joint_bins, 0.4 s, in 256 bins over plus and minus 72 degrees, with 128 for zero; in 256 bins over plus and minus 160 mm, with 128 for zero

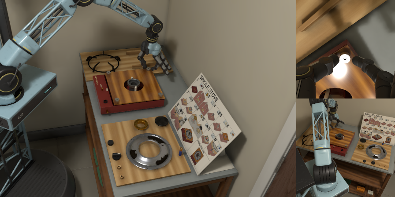R joints -67 52 -16 76 16 55 47, 498 681 104, 0 -1 -100, 100 0 0, 27, tips 0 -26 176, 30 118 163, 0 25 178, -30 125 157. Torso joints 482. Base. Camera 999 -851 1247, -23 72 -65, 93 37 8

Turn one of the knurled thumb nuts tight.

137 126 144 129 113 125 65 46 128 128 128 128 130 126 128 128 128 128 128 128 129 128 128 128
